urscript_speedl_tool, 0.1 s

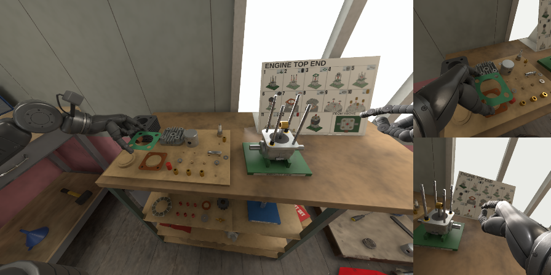R 359 227 232, -32 82 47, 30 -38 87, 0, tips 33 78 94, 29 110 121, 5 40 64, -10 38 59, -22 37 55. L -257 286 358, 54 84 -7, -13 0 -99, 61, tips 15 4 124, 15 -99 125, 6 -45 66, -10 -42 59, -22 -40 53. Base. Head 25 30. Camera 408, -5 64 77, 100 8 0

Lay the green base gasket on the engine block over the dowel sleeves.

speedl(in_tool([0.000, 0.000, 0.000, 0.00, 0.00, 0.00]), a=5) # right
rq_move(255) # right
set_thumb([0.000, 0.000, 0.000]) # right
set_index([0.000, 0.000, 0.000]) # right
set_middle([0.000, 0.000, 0.000]) # right
set_ring([0.000, 0.000, 0.000]) # right
set_little([0.000, 0.000, 0.000]) # right
speedl(in_tool([0.229, -0.021, 0.035, 0.00, 0.00, 0.00]), a=5) # left
rq_move(133) # left
set_thumb([0.000, 0.000, 0.000]) # left
set_index([0.000, 0.000, 0.000]) # left
set_middle([0.000, 0.000, 0.000]) # left
set_ring([0.000, 0.000, 0.000]) # left
set_little([0.000, 0.000, 0.000]) # left
set_base([0.000, 0.000, 0.00])
set_head([0.00, 0.00])
